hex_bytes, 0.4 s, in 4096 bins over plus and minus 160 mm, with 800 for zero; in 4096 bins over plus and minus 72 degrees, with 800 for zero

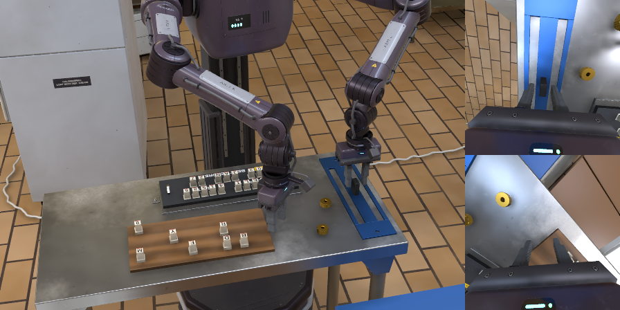R 64 1055 1282, 0 100 0, -48 0 -88, 44. L 290 1074 1465, 0 100 0, -98 0 -19, 34. Base. Camera 1118, -2 55 83, 100 4 0

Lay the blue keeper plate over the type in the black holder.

8008008008008008009997F8807839800800800FFF800800800
